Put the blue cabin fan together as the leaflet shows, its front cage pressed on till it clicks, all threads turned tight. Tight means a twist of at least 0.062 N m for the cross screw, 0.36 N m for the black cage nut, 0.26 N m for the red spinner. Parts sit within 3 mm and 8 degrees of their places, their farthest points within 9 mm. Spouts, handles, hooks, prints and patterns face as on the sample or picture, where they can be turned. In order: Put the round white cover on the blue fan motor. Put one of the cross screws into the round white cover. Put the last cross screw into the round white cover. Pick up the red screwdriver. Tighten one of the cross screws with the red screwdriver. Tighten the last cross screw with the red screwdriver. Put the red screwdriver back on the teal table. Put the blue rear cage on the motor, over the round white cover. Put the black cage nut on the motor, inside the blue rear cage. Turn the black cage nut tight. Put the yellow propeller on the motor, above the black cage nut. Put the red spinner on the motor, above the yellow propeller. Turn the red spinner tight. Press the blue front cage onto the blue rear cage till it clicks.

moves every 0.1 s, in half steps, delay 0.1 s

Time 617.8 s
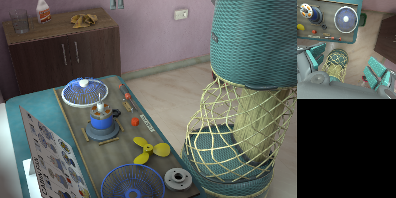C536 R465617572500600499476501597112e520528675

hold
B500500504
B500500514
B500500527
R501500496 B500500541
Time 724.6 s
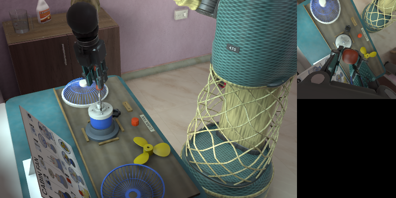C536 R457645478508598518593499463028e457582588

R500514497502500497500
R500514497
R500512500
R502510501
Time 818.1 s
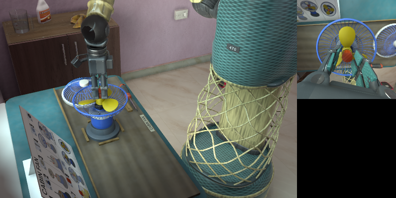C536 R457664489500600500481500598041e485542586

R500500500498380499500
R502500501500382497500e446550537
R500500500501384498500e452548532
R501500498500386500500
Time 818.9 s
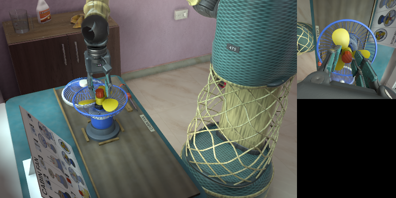C536 R457664489500600500406500466041e464562600

R500500500500390500500e473542517
R503500500498390499500
R503500500500392497500e478538513
R500498500500392500500
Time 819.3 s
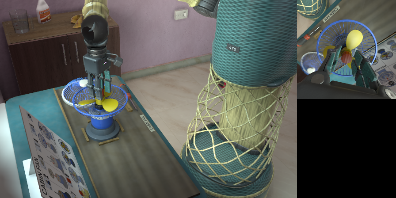C536 R457664489500600500470500405041e457573605

R500500500500392500500e481534509
R503500500500394500500
R500500500500396500500e484532505
R501500498500396500500
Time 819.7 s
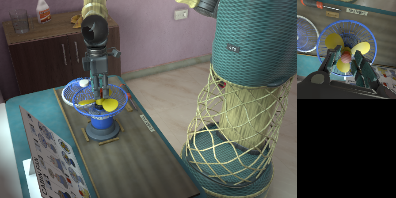C536 R457664489500600500538500407041e454578606

R502500501501396498500e486530505
R502500501501394498500
R500500500500410500482e489524505
R501498498500452500500
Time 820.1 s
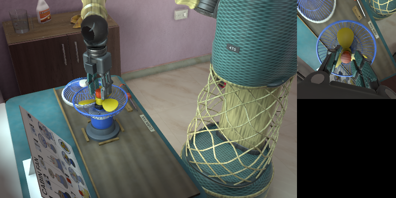C536 R457664489500600500592500460041e451584607

R501500498500486500500
R503500500
hold
hold
R503500500500544500495
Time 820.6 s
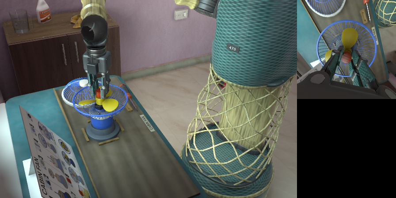C536 R456664489500600500596500472026e450585608

R503502500500588500500e508482496
R504502498500604500500
R503502500500606500500e512476494
R503504500500606500500
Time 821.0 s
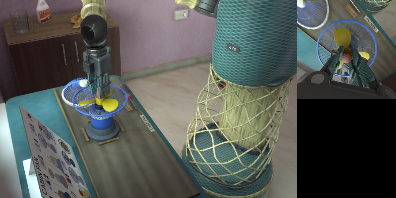C536 R456664489500600500571500429026e452582607

R503504500500606500500e513472492
R503504500502606501500
R504504498502608501500e517470490
R504504498500608503500
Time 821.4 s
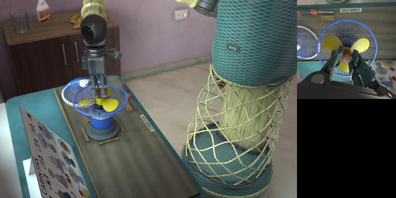C536 R456664489500600500491500400026e456574605

R504504498502610501500e522466487
R503504500500612500500
R503504500500612500500e523462485
R503504500502612501500
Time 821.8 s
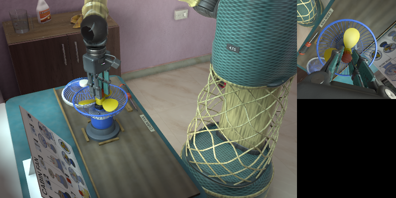C536 R456664489500600499428500430026e460568603

R504504498502612501500e530460480
R504504498502612501500
R503506500500612500500e535460476
R504506498502612501500
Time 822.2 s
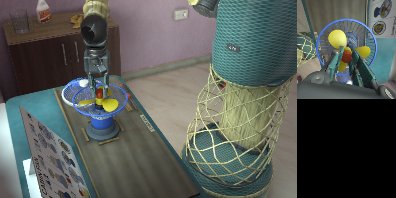C536 R456664489500600500401500516026e468558598

R504506498502612501500e542456469
R503506500502612501500
R503506500502610501500e550456465
R504506498502610501500
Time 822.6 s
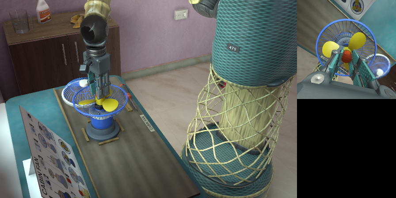C536 R456664489500600500436501577026e474550594

R504506498502612501500e559460457
R504506498502612501500
R504506498502612501500e563464452
R504506498502612501500
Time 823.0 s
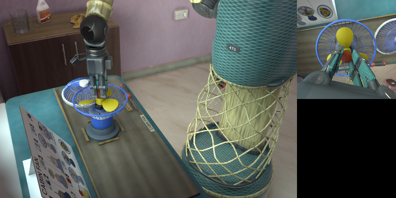C536 R456664489500600500522500597026e490540583

R504506498502612501490e567470445
R504504498502584501500
R504504498502540501500
R503508500500530500500
